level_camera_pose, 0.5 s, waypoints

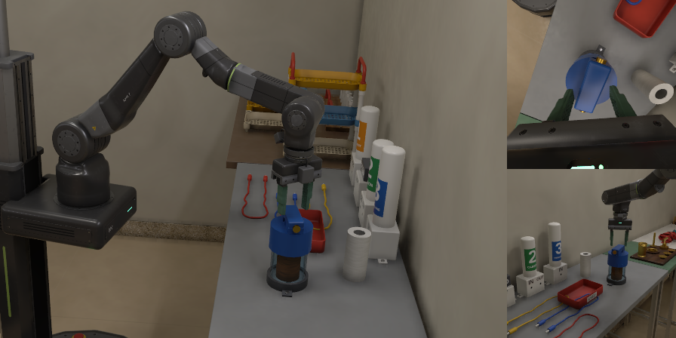R 134 698 1481, 0 100 0, 85 0 53, 58. Camera 1743, 2 38 92, 100 -6 0
R534674620500600500585500553058

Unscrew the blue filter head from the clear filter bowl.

R533682620500600500599500512058
